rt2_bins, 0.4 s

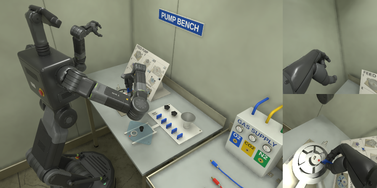R 422 -160 115, 0 1 -100, 25 97 1, 3, tips 15 36 124, 24 53 126, 7 55 125, -10 42 56, -22 41 51. L 468 159 429, 76 0 -65, -50 -64 -59, 34, tips 15 -13 124, 15 -81 126, 6 -43 74, -10 -41 66, -21 -39 60. Base. Camera -375 -1004 910, 60 55 -59, 68 -74 0

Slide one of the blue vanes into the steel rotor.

0 126 127 124 130 127 117 254 128 128 128 128 128 128 128 128 128 128 128 128 128 128 128 128 128 128 128 128 128 166 128 128 128 128 128 128 128 128 128 128 128 128 128 128 128 128 128 128
